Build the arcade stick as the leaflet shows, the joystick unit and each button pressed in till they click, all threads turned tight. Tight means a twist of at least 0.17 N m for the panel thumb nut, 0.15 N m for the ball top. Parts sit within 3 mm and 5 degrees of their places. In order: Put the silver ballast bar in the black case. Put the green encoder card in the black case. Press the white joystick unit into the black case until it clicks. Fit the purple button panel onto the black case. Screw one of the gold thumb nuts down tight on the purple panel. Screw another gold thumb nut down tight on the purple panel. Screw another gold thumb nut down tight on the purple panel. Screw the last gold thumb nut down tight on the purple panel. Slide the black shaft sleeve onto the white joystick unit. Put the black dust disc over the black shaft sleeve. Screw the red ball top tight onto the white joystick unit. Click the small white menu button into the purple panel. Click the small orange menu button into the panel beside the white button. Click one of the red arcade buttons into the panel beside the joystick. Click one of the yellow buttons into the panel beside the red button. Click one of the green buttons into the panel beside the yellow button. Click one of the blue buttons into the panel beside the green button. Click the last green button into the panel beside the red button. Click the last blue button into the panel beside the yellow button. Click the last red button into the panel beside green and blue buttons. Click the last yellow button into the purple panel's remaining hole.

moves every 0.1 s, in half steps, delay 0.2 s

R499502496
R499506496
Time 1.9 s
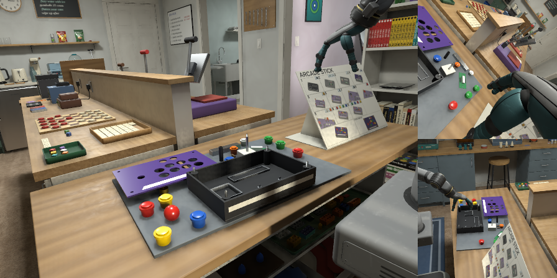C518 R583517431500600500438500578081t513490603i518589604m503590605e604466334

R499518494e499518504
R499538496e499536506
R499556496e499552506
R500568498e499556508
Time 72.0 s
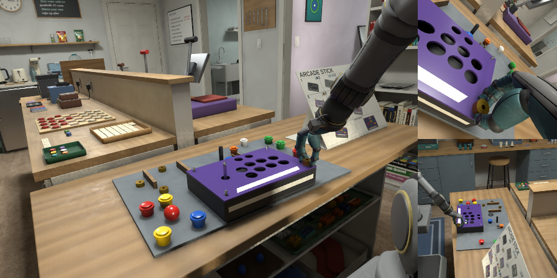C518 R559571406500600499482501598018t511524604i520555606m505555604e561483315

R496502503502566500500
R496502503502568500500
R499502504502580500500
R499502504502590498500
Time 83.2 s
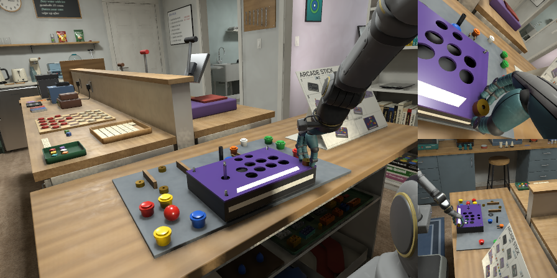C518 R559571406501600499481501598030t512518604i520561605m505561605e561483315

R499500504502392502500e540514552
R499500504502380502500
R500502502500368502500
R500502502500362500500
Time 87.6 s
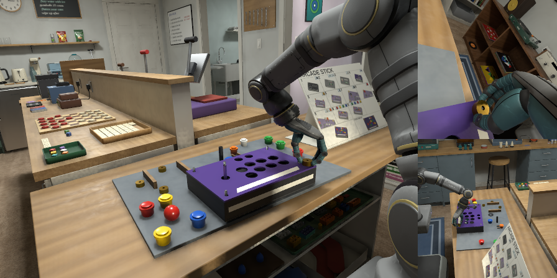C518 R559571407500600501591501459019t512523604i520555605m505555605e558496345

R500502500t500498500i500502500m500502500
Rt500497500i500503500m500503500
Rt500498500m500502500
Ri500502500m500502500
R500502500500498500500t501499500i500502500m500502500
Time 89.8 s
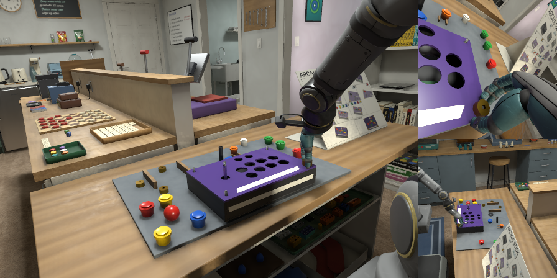C518 R559571406500600499520501598030t512518605i520560605m505560605e560483314

R501502504502434500500
R499502504502426500500
R499500504502416500500
R499500504502406502500
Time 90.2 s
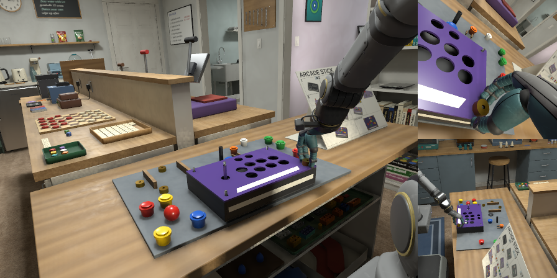C518 R559571406500600499491501600030t512518605i520560605m505560605e561483315

R499500504502394502500
R499502504502380502500
R498502502500370502500e555530579
R502504502500362500500
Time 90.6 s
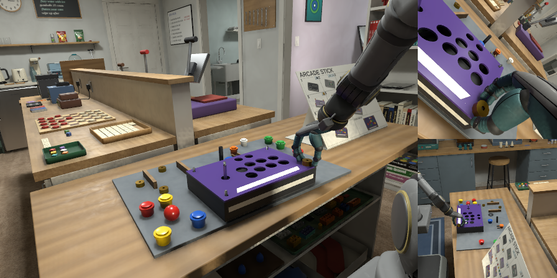C518 R559570407501600500440500580030t512518605i520560605m505560605e566485323

R502504500500360500500
R504504499500358500500
R502504500498366500500t500505500i500497500m500496500
R502502500498384500500i500496500
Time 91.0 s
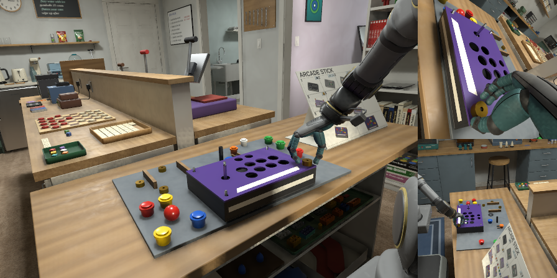C518 R559570407501600501402500518030t512518605i520560605m505560605e574492337

R502502500498410500500t500506500m500496500
R500502500500444500500i500496500m500496500
Rt500501499i500501500m499500500
Rt500504499i500499500m500499500
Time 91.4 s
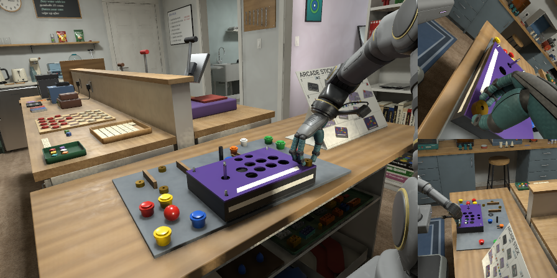C518 R559570407500600501409500458022t513522605i520557605m505557605e576500347

R500504500500508498500t501509497i499497499m500497498
R500504500500536498500t501511497i499496499m500496498
R498502500500570500500
R498502500500604500500i500496499m500496499
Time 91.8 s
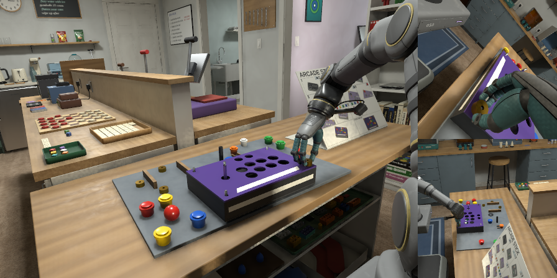C518 R559570407500600501412501453019t513524604i520556605m505555605e576500347

R498502500500626502500t501506499i500497500m500498500
R498502500500638502500t501507499m500498500
R500502498500644502500t502509498
R500502498500644502500t503511497i499497499m500498499
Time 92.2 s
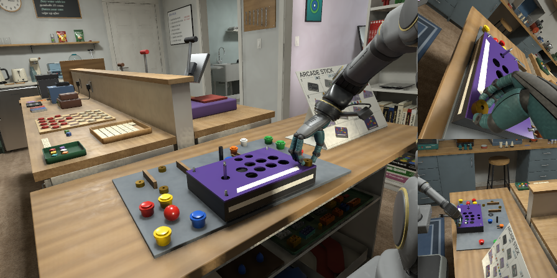C518 R559570407501600501400501504019t512523604i520555605m505555605e574492336

R500502498500638502500m500498499
R498502498500626502500
R498502500500614500500
R498502500500602500500
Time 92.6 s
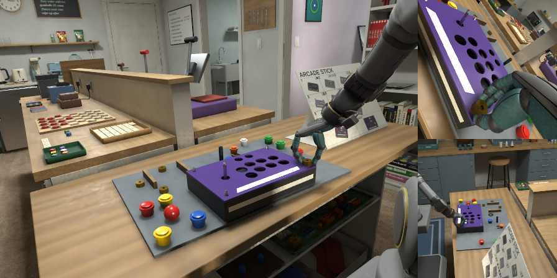C518 R559570407500600500431500572018t511524604i520555605m505554604e566485322

R498502500502592500500
R496502501502580500500
R496502503502570500500
R494502503502564500500
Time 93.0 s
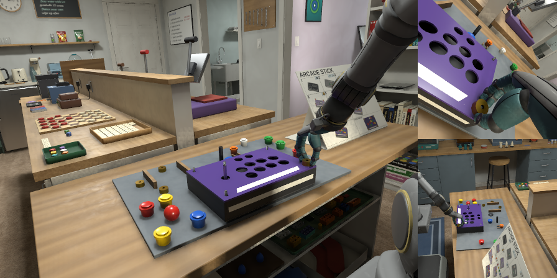C518 R560571406500600499480501598018t512525604i520556605m505555604e561483315

R496502503502566500500
R496502503502568500500
R497502505502578498500t504509498i499495499m500496499
R497502505504588497500
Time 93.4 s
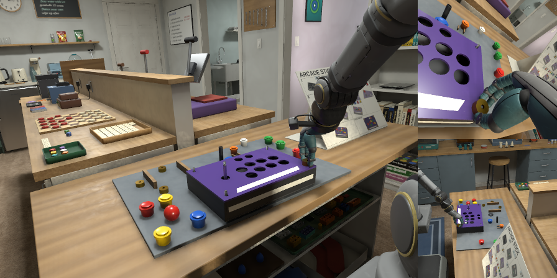C518 R559571406500600499516501599018t511525604i520557605m505555605e560483314

R499502506504604497500
R499500506504620497500
R499500506502634498500e504526588
R499500506502642498500
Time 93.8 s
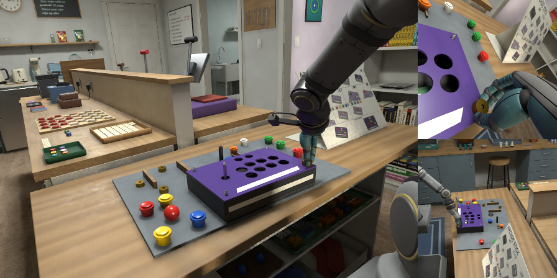C518 R559571406499600499560501580018t512525604i519557605m505555604e559484320

R499502504502644498500
R499502504500644498500
R501502504500632498500
R501502504498616498500t505510498i500496499m500498500
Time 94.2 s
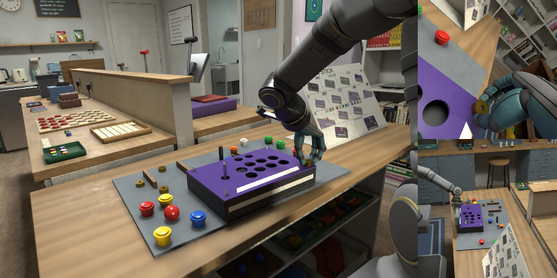C518 R559570406499600501598501517018t511524604i519556605m505554604e559490336

R501502504500584498500t502505499i500498500m500499500
R503502504500552498500t500499500i499500500m500500499
Rt500499500i500501500m500501500
R502502502t500498500i500502500m500501500
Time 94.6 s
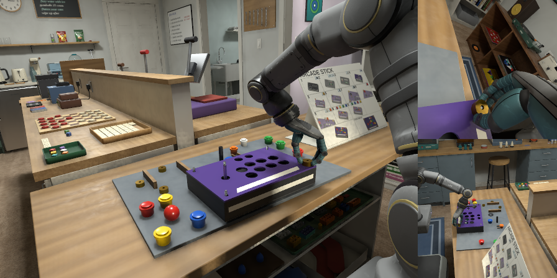C518 R559570406500600501591500459019t511524604i520556605m505555605e558497346

Rt500498500i500503500m500502500
Rt500497500i500504500m500503500
Ri500502500m500503500
Rt501497500
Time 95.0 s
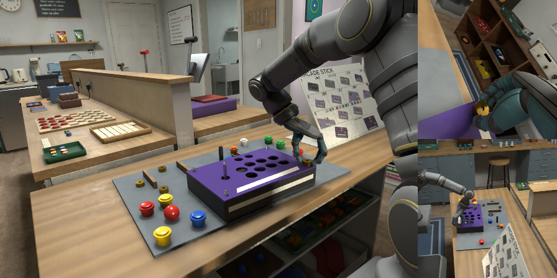C518 R559570407501600501588500453024t511521604i519558605m505557605e558497347

R500502500500498500500m500502500
R500502500500488500500
R500502500500472500500t501500500
R500502500500450500500t501500500i501501500
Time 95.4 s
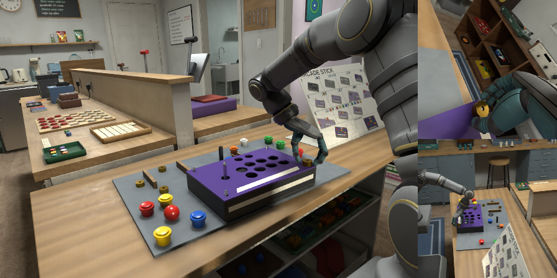C518 R559570407501600501589500454029t512518604i519560605m505560605e558497347

R500502500498426500500e509466452
R500502502500400500500
R500502500500380500500
R500502500500366498500
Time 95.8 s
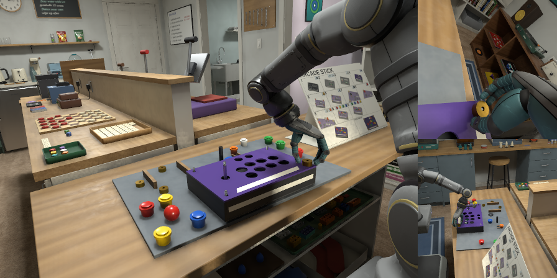C518 R559570407500600500599500487030t512518604i520561605m505560605e559493341

R500502498500360498500
R500502498500362498500
R500502498500368500500
R500502498500380500500
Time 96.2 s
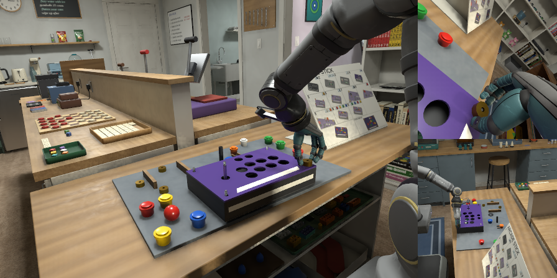C518 R559570407500600500582500557030t512518604i520561605m505560605e560486325

R500502500500394500500
R500502502502410500500
R501502504502422500500
R501502504502432500500
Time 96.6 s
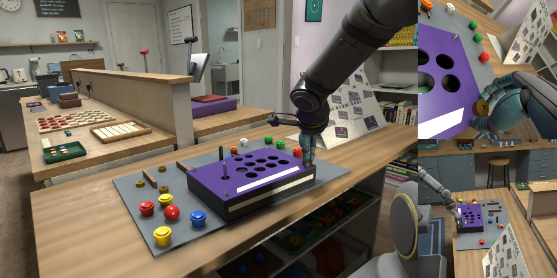C518 R559571406500600499540501592030t512518604i520561605m505560605e560483316

R503502504502436500500
R501502504502438500500
R501502504502434500500
R499502504502426500500
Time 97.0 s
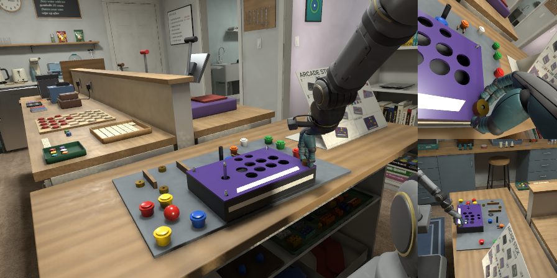C518 R559571406500600499503501600030t512518604i520561605m505560605e560483314

R499500504502416502500
R497500505502406502500
R499500504502394502500
R499502504502380502500
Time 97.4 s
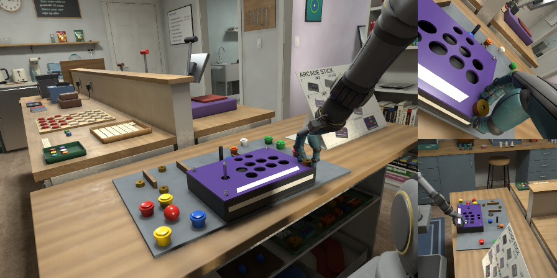C518 R559570406501600500459501591030t512518604i520561605m505560605e563484318

R500502502500370500500e557532578
R502502502500362500500
R502502500500360500500
R502502500500358500500
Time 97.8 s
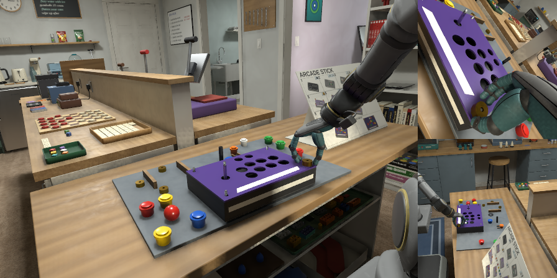C518 R559570407501600500415500553030t512518604i520561605m505560605e568486326

R502504500498366500500t500504500i500495500m500496500
R502504500498384500500t500505500
R502504500498410500500t500505500i500495500m500496500
R500504500498446500500t500504500i500496500m500496500
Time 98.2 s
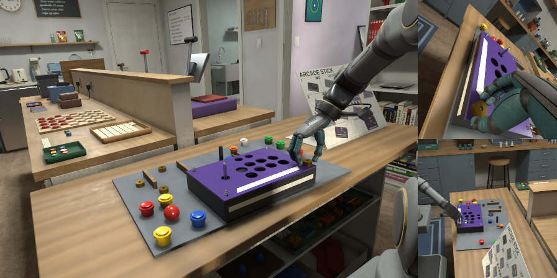C518 R559570407500600501402500481026t513520604i520559605m505559605e576495340

Ri499498500m500499500
R498502500500490498500t501507498i499497499m500498499
R500502500500508498500t501510497i499495498m500497498
R500502500500536500500
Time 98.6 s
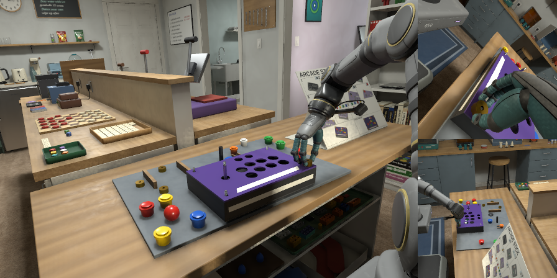C518 R559570407500600500413500451020t513523605i520555606m505555605e577501348

R498502500500570500500t500510498i499494499m500495499
R498502500500602500500
R498502500500626500500m500496499
R500502500502638502500t501511497
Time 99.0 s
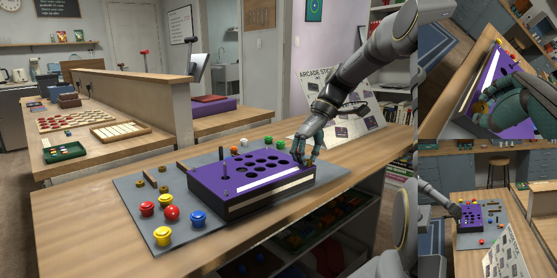C518 R559570407501600500402501478018t512524604i520554605m505554605e576497343

R500502502502644502500
R500502502500642502500
R500502502500636502500
R500502502500624500500
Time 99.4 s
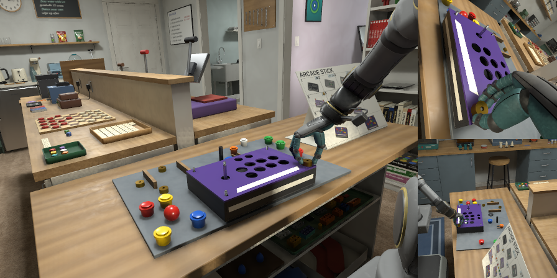C518 R559570407500600500414500551018t512523605i520554605m505554604e570488328

R500502500502612500500
R500502500502600500500
R502504500502592500500
R500502502502580500500
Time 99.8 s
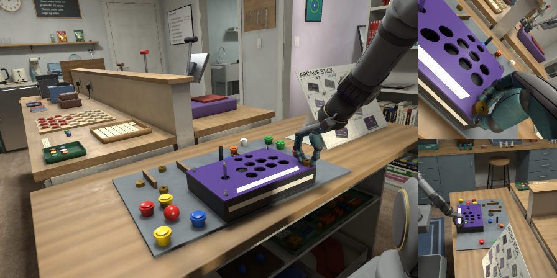C518 R559570406501600500462501593018t512524604i520554605m505555605e563484318

R500502502502572502500
R498502502502566502500
R498502502500566502500
R500502502500568500500
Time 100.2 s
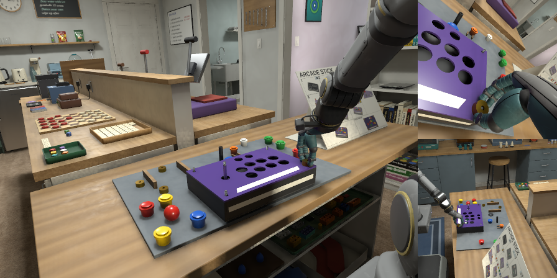C518 R559570406500600500502500600018t512525604i520555606m505555605e560483314

R501502504502578500500t503509498m500495499
R501502504502590498500
R503502504502606498500
R501502504502622498500
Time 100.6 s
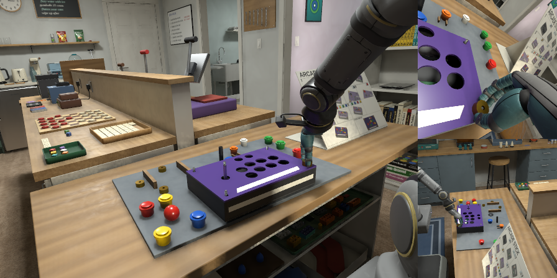C518 R559570406499600499541501591018t512525604i520555606m505555605e560483316

R501502504502634498500
R500502502502642498500
R500502502500646500500
R500502500500646500500e496554608
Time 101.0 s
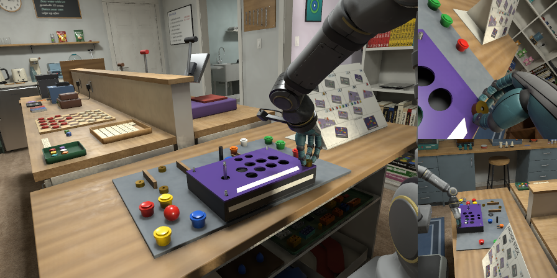C518 R559570407499600501589500546018t512524605i520554605m505555605e559486328

R500502500498634500500i500496499m500497499
R500502500498616498500t504509498i500497499
R500502500498584498500t502504499i500498499m500498499
R500502500498552500500t500499500i499500500m500499500
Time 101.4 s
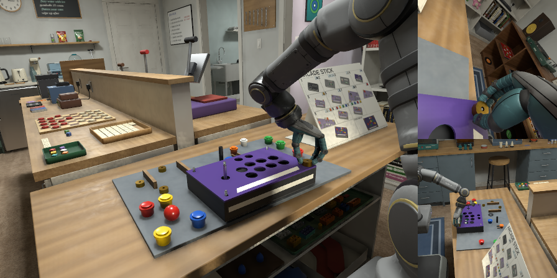C518 R559570407500600501597500474018t511524604i520554605m505555605e559494343

Ri499501500m500501500
Rt500498500i499502500m500502500
Rt500498500i500502500m500502500
Rt500497500i500503500m500503500
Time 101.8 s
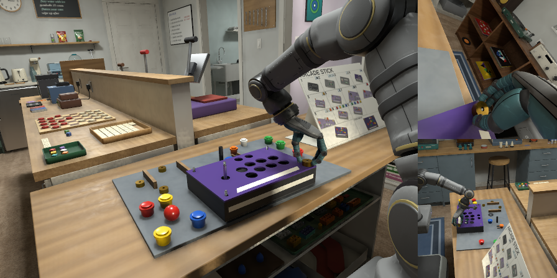C518 R559570407500600501588500453022t511522605i520556606m505556605e558497347

Rt501496500i500505500m500504500
Rt501497500i500504500m500503500
hold
R500504500500498500500t501500500
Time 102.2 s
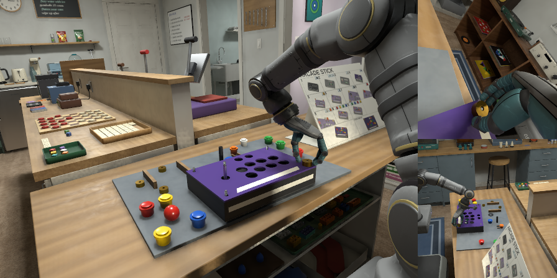C518 R559570407500600501588500453029t512518605i520560606m505560605e558498347

R500504500500488500500
R500502500500472500500
R500502500500450500500
R500502500500428500500
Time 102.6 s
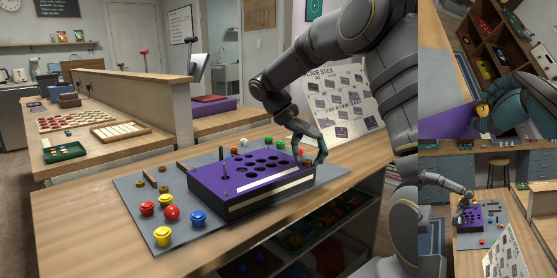C518 R559570407500600501591500458030t512518605i520561606m505561605e558497346

R500502500500402498500
R502502500500380498500
R502502498500366498500
R500502498500360498500
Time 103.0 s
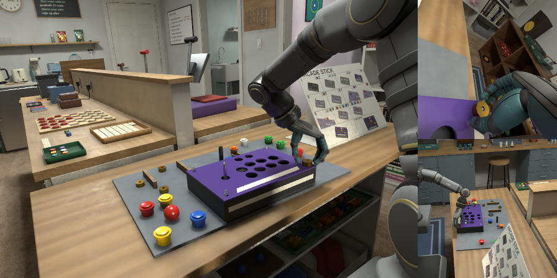C518 R559570407500600501600500503030t513518605i520561606m505561605e559491337

R500502498500362498500
R500502498500368498500
R500502500500380500500
R500502500500394500500
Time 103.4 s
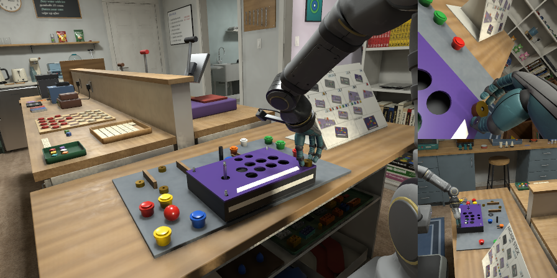C518 R559571407500600500571500570030t513518605i520561606m505561605e559485321

R500502502500410502500
R500502502502422502500
R501500504502430500500
R503502504502436500500
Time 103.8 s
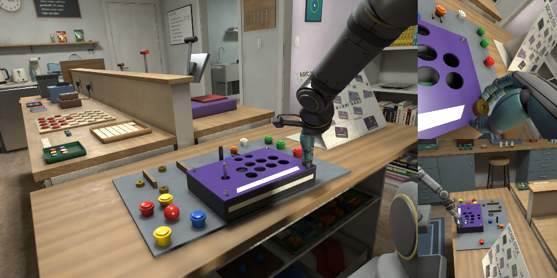C518 R559571406500600499525501597030t513518605i520561606m505561605e560483314

R503502506502438500500
R501502504502436500500
R499502504502426500500
R499500504502416500500
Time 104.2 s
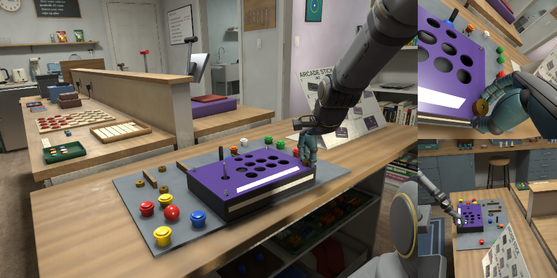C518 R559571406500600499491501600030t513518605i520561606m505561605e561483315

R499500504502404502500
R499500504502394502500e538512551
R498502502502380502500
R498502502500370502500
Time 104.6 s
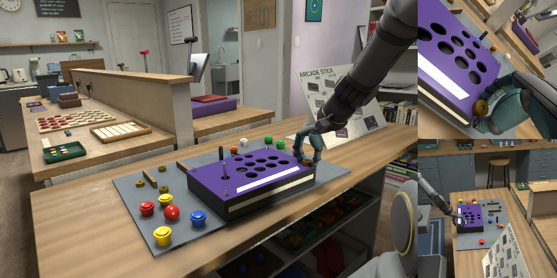C518 R559570406501600500446501584030t513518605i520561606m505561605e564484320

R500502502500362500500
R502504502500360500500
R502504500500358500500
R502504500498366500500t500505500i500495500m500495500
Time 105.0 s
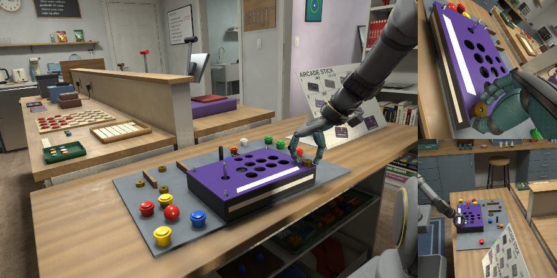C518 R559570407501600501404500527030t513518605i520561606m505561605e573490333

R502504500498384500500i500494500
R502504500498410500500t500505500i500494500m500495500
R500502500498444500500i500498499m500499499
R500502500t500506499i500497499m500498499
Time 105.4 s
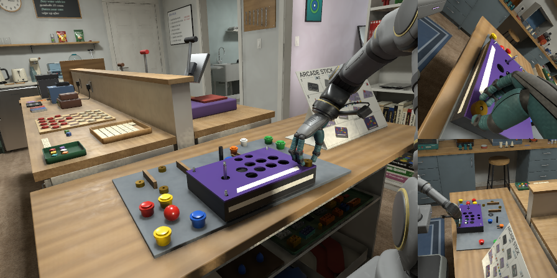C518 R559570407500600501408500462022t513522605i520556606m505556606e576499346

Rt501510497i500496498m500496498
R500502500500510500500t501510497i500495499
R498502500500538500500t501510497i499494498m500494498
R498502498500572500500i499494499m500495499
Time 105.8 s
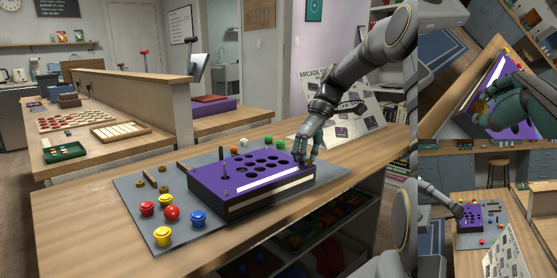C518 R559570407500600500413500451019t513524604i520556605m505556605e576501348

R498502500500606500500
R500502500500628500500
R500502500500642500500
R500502500500646500500
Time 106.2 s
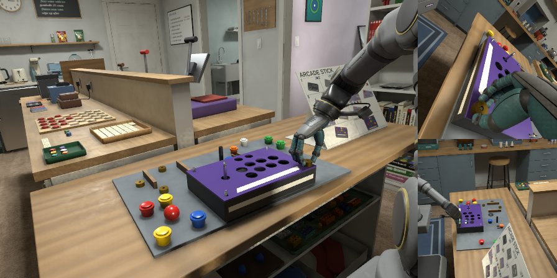C518 R559570407500600500400500497019t513523604i520554605m505554605e575494340

R500502500500646500500
R500502500502640500500
R502502500502626500500
R502502500502612500500
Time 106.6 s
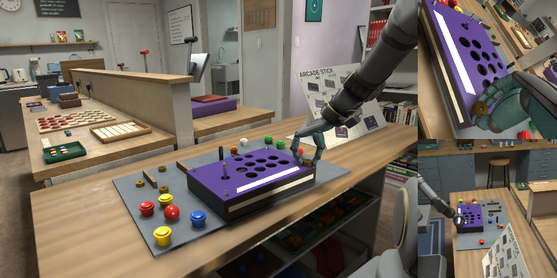C518 R559570407501600500427501568019t512523604i520554605m505554605e568486325

R502502500502596500500
R500502500502586500500
R500502500502576500500
R498502502502568502500
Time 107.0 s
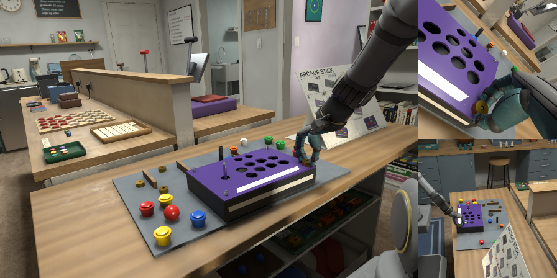C518 R559571406501600500476501597019t512524604i520555605m505555605e562483316

R498502502502562502500
R498502502500564500500
R500502502500570500500
R501502504500578498500
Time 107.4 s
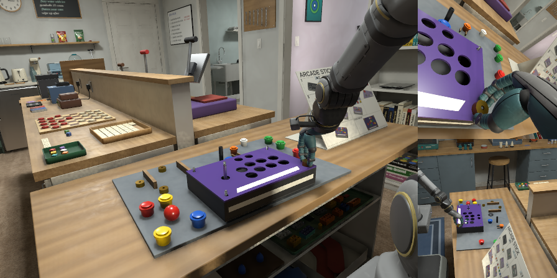C518 R559571406500600500508500600018t512524604i520555605m505555605e560483314

R501502504502582498500t504509498m500494498
R503502504501576496500t502505499i499497499m500496499
R503500504501554496500t500501500i500499500m500499500
R502502502502530498500t499500500i500501500m500501500
